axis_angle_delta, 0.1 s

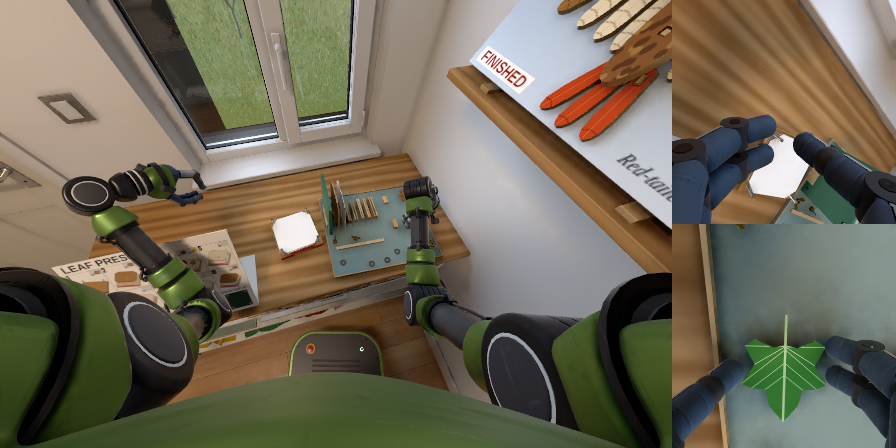R 584 -318 830, 0 1 -100, -34 94 1, 58, tips 0 -38 145, 12 37 147, -12 37 146. L 533 419 1075, 46 -23 -86, 66 -56 50, 12, tips 0 15 145, 12 -14 146, -12 -14 146. Base. Head 1 59. Camera 102 2 1598, 52 0 -85, 1 -100 0

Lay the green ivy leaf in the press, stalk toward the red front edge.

right position: 0.0 -0.1 0.2; gripper: 5.6; thumb: 0.0 0.0 0.0; index: 0.0 -0.1 0.0; middle: 0.0 -0.1 0.0
left gripper: 1.2; thumb: 0.0 -0.1 0.0; index: 0.0 0.0 0.0; middle: 0.0 0.0 0.0
base: 0.0 0.0 0.0
